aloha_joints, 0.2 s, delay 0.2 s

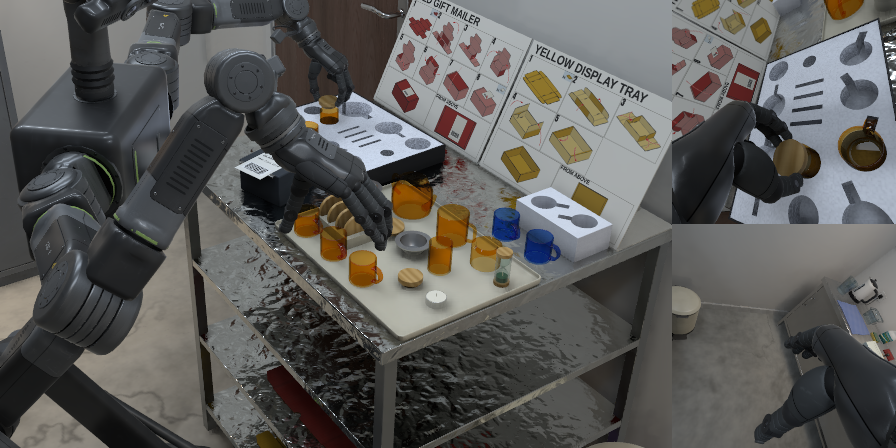R joints 110 64 -58 99 -96 106 -148, 428 -356 416, 0 0 -100, 100 0 0, 96, tips 15 -12 123, 21 106 124, 4 106 125, -13 107 122, -28 104 102. L joints 87 104 -94 67 127 -63 -64, 283 700 100, 0 0 -100, -96 29 0, 41, tips 15 -18 124, 24 -73 125, 6 -73 125, -10 -42 56, -22 -42 51. Torso joints 308. Base. Camera 550 -1325 1036, -10 84 -53, 99 12 0
[1.514, 1.808, -1.633, 1.163, 2.224, -1.104, -1.120, 0.42, 0.015, -0.018, 0.124, 0.024, -0.073, 0.125, 0.006, -0.073, 0.125, -0.010, -0.042, 0.056, -0.022, -0.042, 0.051, 1.925, 1.109, -1.014, 1.724, -1.679, 1.856, -2.583, 1.00, 0.015, -0.012, 0.123, 0.021, 0.106, 0.124, 0.004, 0.106, 0.125, -0.013, 0.107, 0.122, -0.028, 0.104, 0.102, 0.308, 0.000, 0.000, 0.000]

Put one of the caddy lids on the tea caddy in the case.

[1.513, 1.811, -1.633, 1.173, 2.222, -1.099, -1.114, 0.27, 0.016, -0.032, 0.122, 0.023, -0.066, 0.124, 0.006, -0.066, 0.123, -0.011, -0.042, 0.056, -0.021, -0.041, 0.051, 1.925, 1.109, -1.014, 1.724, -1.679, 1.856, -2.583, 1.00, 0.015, -0.012, 0.123, 0.021, 0.106, 0.124, 0.004, 0.106, 0.125, -0.013, 0.107, 0.122, -0.028, 0.104, 0.102, 0.308, 0.000, 0.000, 0.000]
